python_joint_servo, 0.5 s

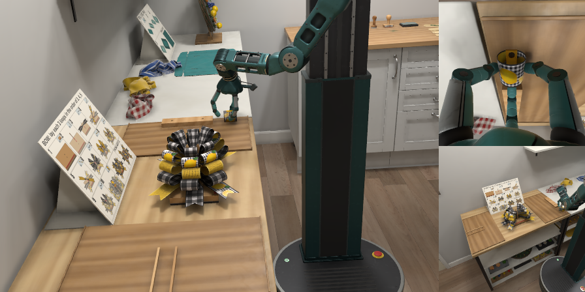R joints 116 26 66 -36 -88 -82, -173 -407 899, 0 -17 -99, 86 -51 9, 48, tips 0 -33 153, 27 16 153, -27 16 153. Torso joints 812. Base. Camera 1681 -393 1633, -91 -3 -42, 0 100 -7
arm.servo_j([2.016, 0.461, 1.152, -0.623, -1.543, -1.425])
arm.gripper.move(0.048)
arm.move_thumb(0.000, -0.033, 0.153)
arm.move_index(0.027, 0.016, 0.153)
arm.move_middle(-0.027, 0.016, 0.153)
torso.move(0.812)
base.move(0.000, 0.000, 0.000)

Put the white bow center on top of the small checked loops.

arm.servo_j([2.016, 0.458, 1.156, -0.623, -1.543, -1.425])
arm.gripper.move(0.024)
arm.move_thumb(0.000, -0.022, 0.150)
arm.move_index(0.014, 0.008, 0.149)
arm.move_middle(-0.015, 0.009, 0.149)
